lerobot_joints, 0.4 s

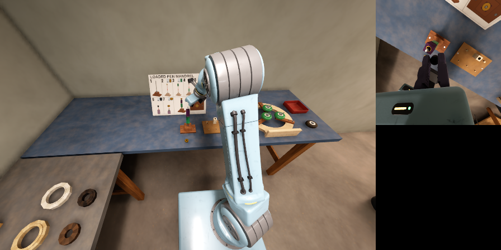R joints -26 26 -27 102 31 49 99, 601 109 1055, 31 30 -90, 67 -74 -1, 15. Torso joints 521. Camera 19 180 1508, 67 -5 -74, -7 -100 0
{"j1.pos": -26.0, "j2.pos": 25.9, "j3.pos": -26.9, "j4.pos": 102.3, "j5.pos": 30.7, "j6.pos": 48.9, "j7.pos": 98.7, "grip.pos": 21, "t1.pos": 521.5}

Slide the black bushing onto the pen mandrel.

{"j1.pos": -27.6, "j2.pos": 24.8, "j3.pos": -26.7, "j4.pos": 102.3, "j5.pos": 29.1, "j6.pos": 49.9, "j7.pos": 99.2, "grip.pos": 0, "t1.pos": 521.5}
